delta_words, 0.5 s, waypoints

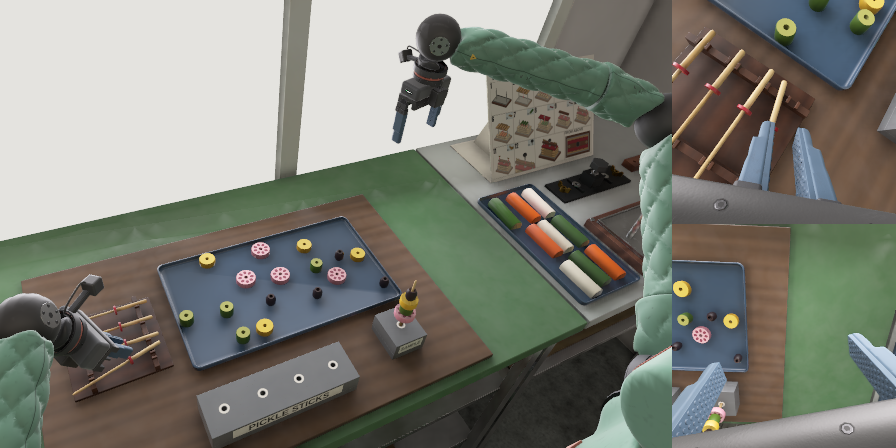R 251 611 999, 0 100 0, 73 0 69, 110. L -284 831 532, 37 83 41, 77 -3 -64, 18. Base. Camera 1809, 8 67 73, 99 -12 0

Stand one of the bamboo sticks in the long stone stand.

R right 1 away 1 L left 16 down 35 away 1 tipaway 3 cw 5 B500500500
